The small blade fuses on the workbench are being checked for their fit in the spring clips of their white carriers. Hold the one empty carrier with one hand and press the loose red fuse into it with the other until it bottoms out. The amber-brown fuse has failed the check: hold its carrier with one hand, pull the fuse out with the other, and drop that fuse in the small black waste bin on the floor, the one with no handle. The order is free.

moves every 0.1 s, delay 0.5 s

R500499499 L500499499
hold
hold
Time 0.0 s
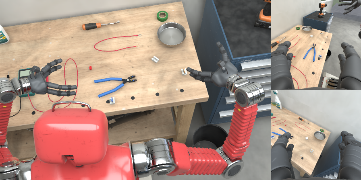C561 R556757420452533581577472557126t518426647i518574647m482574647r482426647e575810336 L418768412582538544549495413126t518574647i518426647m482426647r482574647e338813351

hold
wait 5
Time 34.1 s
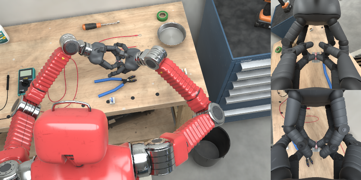C561 R465792446428560535518468593123t518428647i518568647m482518646r482483646e560799379 L469790444579561504480533408012t518514646i518486646m482492643r482508643e373790387

hold
R500499499 Lm500496500r500503500
Lm500488501r500512501
Lm500489500r500511500
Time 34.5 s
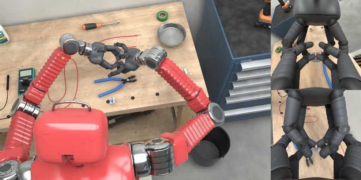C561 R465792446428560535518468593123t518428647i518568647m482518646r482483646e560799379 L469789444579561504480532408012t518514646i518486646m482492643r482508643e373790387

Lm500488501r500513501
Lm500497502r500503502
Lm500501503r500499503
Lm500503503r500497503
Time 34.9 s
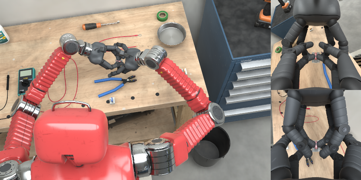C561 R465792446428560535518468593123t518428647i518568647m482518646r482483646e561799379 L469789444579561504480532408012t518514646i518486646m482491643r482509643e373790387

Lr500497502
hold
hold
hold
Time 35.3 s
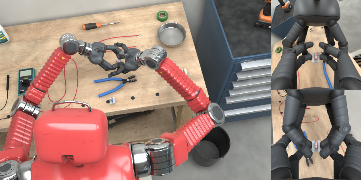C561 R465792446428560535518468593123t518428647i518568647m482518646r482483646e561799379 L469789444579561504480532408012t518514646i518486646m482482643r482518644e373790387

R500502500 L501496498m500500501
R501506501 L500492496
R508506502500501500500 L498487495
R516503502499502500500 L495483495e498496502
R525505509496506500500 L489478495e495494502
R531510517494509501500 L484475494
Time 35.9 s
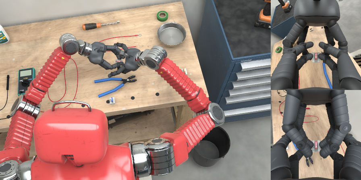C561 R465792446428560535518468593123t518428647i518568647m482518646r482483646e561799379 L469789444579561504480533408012t518515647i518486646m482485646r482515646e373790387

R534515526492513502500 L482475495
R537519531491515501500 L484478495
R538520533490516501500e502501496 L488483495
R540521534490517501500e501502498 L490486496
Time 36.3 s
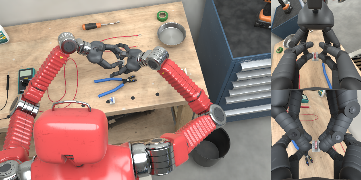C561 R468795446429560536519468593123t518428647i518568647m482518646r482483646e563800377 L468784442579561504480532408012t518515647i518486646m482485647r482514647e372788388

R538522534490517502500 L493489497
R537523533491516502500 L496492498
R535528531491515501500 L497494499
R530533525493513500500 L497496499
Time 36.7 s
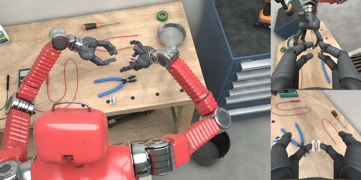C561 R480800454432562540533477592123t518428647i518568647m482518646r482483646e567799373 L462776441579561504480533408012t518515647i518486646m482485647r482514647e368785388

R517533515496508500500
R506531505
R501525500
R500518499
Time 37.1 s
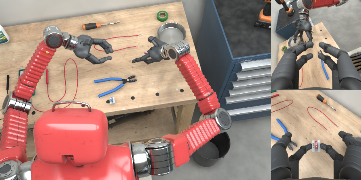C561 R498811470441567545556493583123t518428647i518568647m482518646r482483646e566799373 L458771440579561504480533408012t518515647i518486646m482485647r482514647e366783389

R500512499
R500509499
R500506499
R500503499
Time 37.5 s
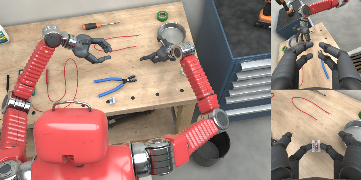C561 R507823477446570547565499576123t518428647i518568647m482518646r482483646e565801373 L457770440579561504480532408012t518515647i518486646m482485647r482514647e366783389

R500501499
hold
hold
Rt500508500i500489501m500512500r500488500
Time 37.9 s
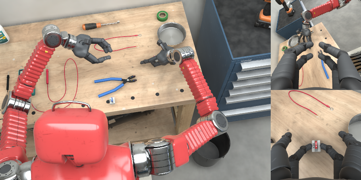C561 R507831477446570547565499576123t518428647i518568647m482518646r482483646e564804372 L457770440579561504480532408012t518515647i518486646m482485647r482514647e366783389

Rt500526504i500478504m500511499r500489499
Rt500531504i500478503m500511499r500489499
Rt500530500i500478501m500507499r500487499
Rt500521497i500481500m500501501r500489501
Rt500514495i500484498m500498501r500499501
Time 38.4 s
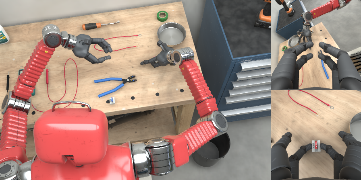C561 R507833477446570548566499576123t518428647i518568647m482518646r482483646e564804372 L457770440579561504480532408012t518515647i518486646m482485647r482514647e366783389

Rt500507497i500488497m500497501r500508502
Rm500497500r500510502
Rr500510502
Rm500499500r500512501
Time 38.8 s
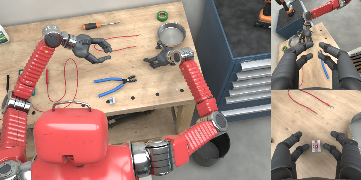C561 R507833477446570547565499576068t518460651i518545650m482529645r482472645e564804372 L457770440579561504480532408012t518515647i518486646m482485647r482514647e366783389

Ri500499500r500512499
Rr500510497
R500499500t500502500i500498500r500496499
R500494499i500498500m500498500 L501499499499500500500
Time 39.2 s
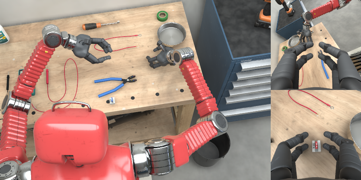C561 R507832477446570547565499576038t518474647i518528647m482527646r482472647e564804372 L457770440579561504480532408012t518515647i518486646m482485647r482514647e366783389

R500487499t500502500i500498500r500490501e499499501 L502500498498500500500
R500478499r500496500 L503501498496501500500
R501473499500501500500r500499500 L504502499495501500500
R509467496500505500500 L505504500494501499500
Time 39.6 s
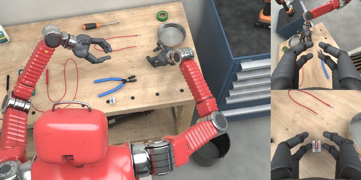C561 R507832477446570547565499576037t518474647i518527647m482526646r482482647e564804372 L457770440579561504480532408012t518515647i518486646m482485647r482514647e366783389

R517466490500509501500 L507505499492501499500
R526474484500514501500 L508506498490502499500
R531487482500518501500 L508506499490502499500
R534495481500520500500e524495468 L509507499489502498500
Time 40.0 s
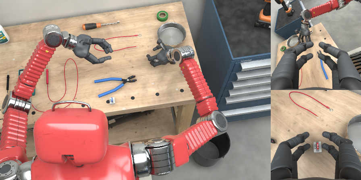C561 R507828477446570547565499576032t518476646i518524646m482524646r482475647e564803372 L458771440579561502479530407012t518515647i518486646m482485647r482514647e366782389

R533499481500520501500 L508507499489501498500
R533499481501520501500 L507506499491501499500
R534499480501520500500 L505504499493501499500
R533500481500520500500 L504502499495501499500
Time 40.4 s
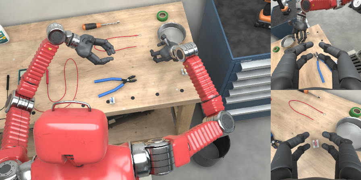C561 R512817474451570552572499569032t518476646i518524646m482524646r482476647e570798369 L460773439580560495478521405012t518515647i518486646m482485647r482514647e370782390

R532503482500519500500e509500474 L503502499496501500500
R526510485500516500500e504507477
R519516489500512500500
R510519494
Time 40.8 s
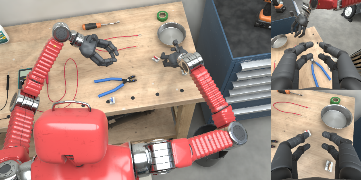C561 R527815466469569566590500543032t518476646i518524646m482524646r482476647e579796355 L463777439581557483476505403012t518515647i518486646m482485647r482514647e374783390

R503516498500502500500
R501510499
hold
hold
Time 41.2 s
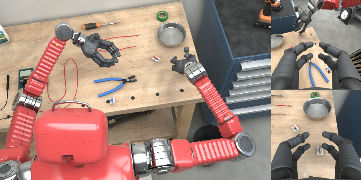C561 R539816459485568572598500521032t518476646i518524646m482524646r482476647e584795344 L465778439580555478474499403012t518515647i518486646m482485647r482514647e377782391

hold
R500505501
R501511502500499500500
R501514502
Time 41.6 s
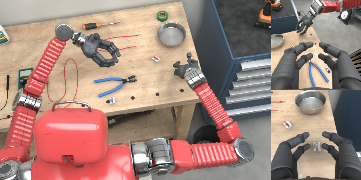C561 R543824457491568572599500512032t518476646i518524646m482524646r482476647e583798341 L465778439580555478474499403012t518515647i518486646m482485647r482514647e376782391

R501512501500499500500
R500509500
R500506500
R500504500
R500503499
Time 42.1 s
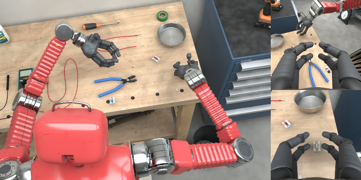C561 R543827458490568572599500513032t518476646i518524646m482524646r482476647e582799341 L465778439580555478474499403012t518515647i518486646m482485647r482514647e376782391

R500501499
hold
hold
Rt500503500i500497500m500498500r500503500
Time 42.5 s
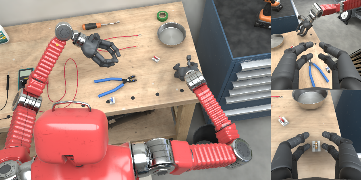C561 R544831458490569572599500514032t518476646i518524646m482524646r482476647e581800340 L465778439580555478474499403012t518515647i518486646m482485647r482514647e376782391

Rt500505500i500495500m500496500r500505500
hold
Rt500503500i500496500m500496500r500504500
Rt500503499i500496499m500497499r500504499
Rt500510497i500486495m500487496r500514495
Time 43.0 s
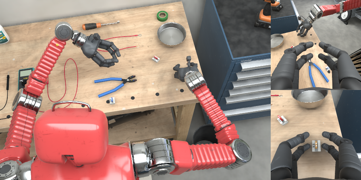C561 R544832458490568572599500514032t518476646i518524646m482524646r482476647e581801340 L465778439580555478474499403012t518515647i518486646m482485647r482514647e376782391

Rt500516493i500478490m500478491r500523490
Ri500480491m500478491r500522490
Rt500492503i500510504m500500501r500499501
Ri500514506
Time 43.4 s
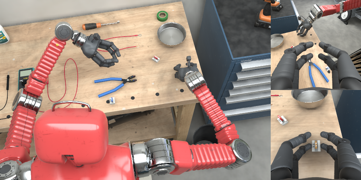C561 R544832458490569572599500514022t518481646i518519646m482520646r482480647e581801340 L465778439580555478474499403012t518515647i518486646m482485647r482514647e376782391

Rm500500502r500498502
Rt500483501i500509502m500485497r500516495
Rt500471501i500515501m500481492r500520492
Rt500467501i500521503
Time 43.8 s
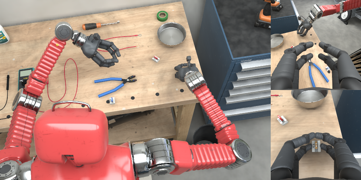C561 R544832458490569572599500514000t518492642i518504641m482518645r482483645e581801340 L465778439580555478474499403012t518515647i518486646m482485647r482514647e376782391

Rt500480501i500521502r500517492
Rt500488501i500521501
Rt500491501i500522499
Rt500491501i500520498
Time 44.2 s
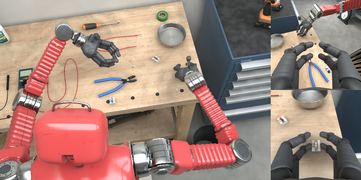C561 R544832458490568572599500514028t518475647i518519646m482518647r482483647e581801340 L465778439580555478474499403012t518515647i518486646m482485647r482514647e376782391

Rt500491500i500516498
Rt500491499i500512499
Rt500490499i500508499
hold
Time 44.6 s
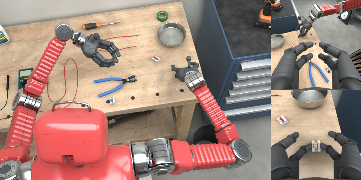C561 R544832458490569572599500514076t518448648i518541649m482518646r482483646e581801340 L465778439580555478474499403012t518515647i518486646m482485647r482514647e376782391

hold
hold
R500493499 L501499499
R500487499 L502499498500500499500
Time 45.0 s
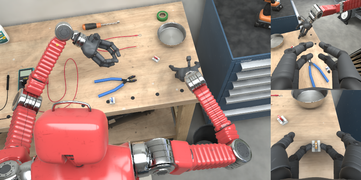C561 R544832458490569572599500514113t518435648i518564647m482518646r482483646e581801340 L465778439580555478474499403012t518515647i518486646m482485647r482514647e376782391

R500480499 L503500497
R500474499501499500500 L504500497500500499500
R496465497501497500500 L506500496500500499500
R489460494501493500500e509482505 L508501495500500498500
R479465489501488501500e508484502 L509502494500499498500
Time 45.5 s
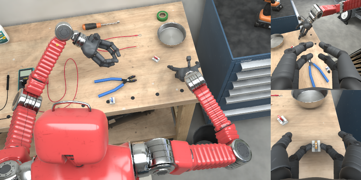C561 R544832458490569572599500514121t518429648i518567647m482518646r482483646e581801340 L465778439580555478474499403012t518515647i518486646m482485647r482514647e377782391

R472475485501484501500 L509502494500499498500
R469485484501482502500 L510501494
R468489484502481502500 L510502494500500498500
R468491484502480502500 L510504495
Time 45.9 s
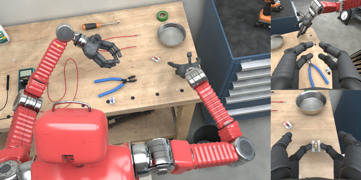C561 R543822458489568572599500515121t518429648i518567647m482518646r482483646e584796342 L466778438581554478474499403012t518515647i518486646m482485647r482514647e377784391

R468491483502480501500 L509505495499500499500
R468492484501481502500 L509504496500500499500
R468492484501481502500 L509505496
R468491484502481502500 L508506496
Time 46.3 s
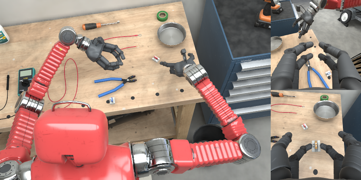C561 R534812454476567570595500532121t518429648i518567647m482518646r482483646e587790342 L470779436583552479475500403012t518515647i518486646m482485647r482514647e378786390

R467491484502481502500e495505510 L508506497
R467492484502481502500e492509513 L508506497
R468492485502481501500e491510515 L508506498500500499500
R468492484501481501500 L508507497
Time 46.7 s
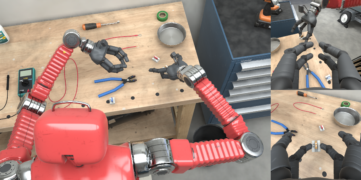C561 R520808447456565563582501557121t518429648i518567647m482518646r482483646e588787343 L474781434584551478475499403012t518515647i518486646m482485647r482514647e380789389

R467491484501481502500 L507507497
R469492485501482502500 L507507497
R473493487502484502500 L507507498
R478493489501487501500 L507506498
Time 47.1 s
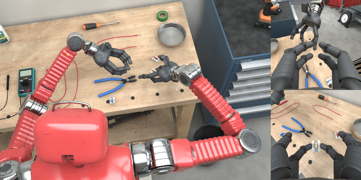C561 R504805440438562548562501578121t518429648i518567647m482518646r482483646e586788347 L477785433584550479475500403012t518515647i518486646m482485647r482514647e381790388

R483494492501490501500 L506505498
R490496495 L505503498
R497499498500498500500 L503502498
L503501498
